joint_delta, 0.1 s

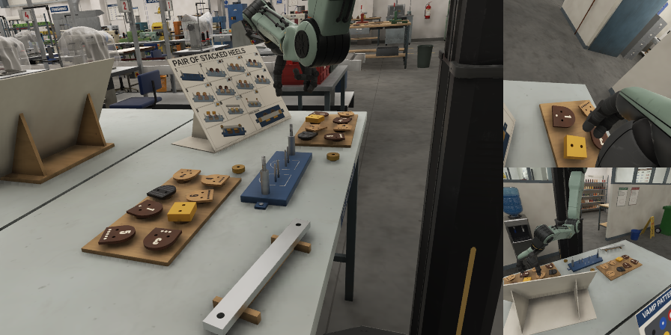R joints 48 15 92 -38 -104 80, 321 -451 134, 1 1 -100, -75 -66 -1, 86, tips 20 4 149, 30 108 150, 8 110 150, -13 48 80. Torso joints 829. Base. Camera 33 754 368, 33 -87 -38, -94 -33 -7

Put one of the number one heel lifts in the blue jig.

R558564385498500585495t500503500i500499500m501498500r500500501 B500500500
